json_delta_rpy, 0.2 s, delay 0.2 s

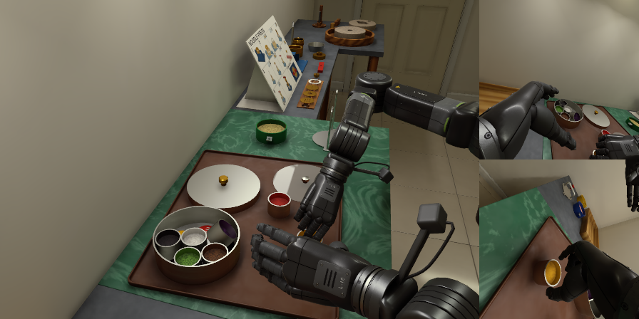R 444 -106 57, 33 -8 -94, 24 97 0, 44, tips 15 7 124, 15 88 126, 6 43 74, -10 40 66, -21 39 59. L 500 121 260, 13 -86 -50, -97 0 -24, 96, tips 15 12 123, 21 -106 124, 4 -106 125, -13 -107 122, -28 -104 102. Camera 565 547 676, 4 -84 -54, -100 -5 -1

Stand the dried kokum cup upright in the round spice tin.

{"right": {"position": {"x": 0.0, "y": 0.3, "z": -0.6}, "grip": 0.47}}
